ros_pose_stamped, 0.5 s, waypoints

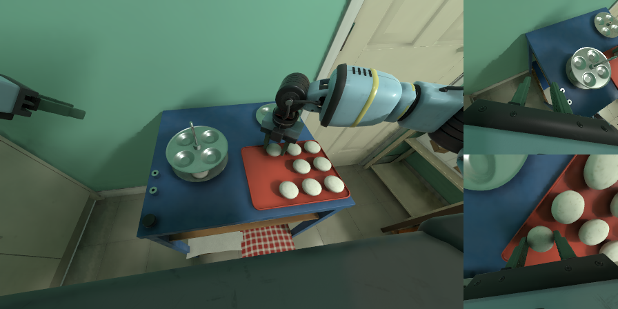R 528 -202 836, 0 -1 -100, -61 -79 1, 51. L 548 318 1029, 48 -36 -80, -60 -80 0, 40. Base. Camera 206 -10 1249, 60 -8 -79, -13 -99 0
right_pose: {position: {x: 0.5282, y: -0.2018, z: 0.8355}, orientation: {x: 0.946, y: -0.323, z: 0.001, w: 0.005}}
right_gripper: {position: 0.0507}
left_pose: {position: {x: 0.5484, y: 0.3181, z: 1.0287}, orientation: {x: 0.900, y: -0.301, z: 0.299, w: 0.099}}
left_gripper: {position: 0.0400}
base: {forward: 0.0000, left: 0.0000, turn_left: 0.000}

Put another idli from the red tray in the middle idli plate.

right_pose: {position: {x: 0.5549, y: -0.1263, z: 0.8997}, orientation: {x: 0.970, y: -0.242, z: 0.001, w: 0.003}}
right_gripper: {position: 0.0472}
left_pose: {position: {x: 0.5481, y: 0.3183, z: 1.0290}, orientation: {x: 0.900, y: -0.301, z: 0.299, w: 0.099}}
base: {forward: -0.0001, left: -0.0001, turn_left: 0.000}
